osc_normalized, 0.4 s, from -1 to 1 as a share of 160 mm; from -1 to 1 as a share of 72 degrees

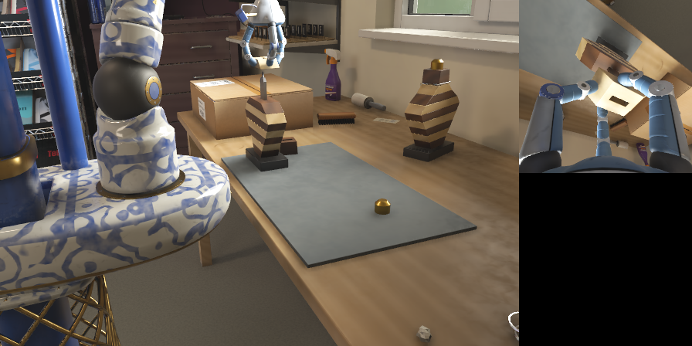R 423 308 290, -1 3 -100, 1 100 3, 40, tips 0 -21 142, 30 11 145, -30 11 145. Base. Camera 28 -791 431, 29 89 -36, 94 -33 -4

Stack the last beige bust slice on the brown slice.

[-0.019, 0.002, -0.041, -0.003, 0.001, 0.000, 0.64, 0.000, 0.000, 0.000, 0.000, 0.000, 0.000, 0.000, 0.000, 0.000, 0.000, 0.000, 0.000]
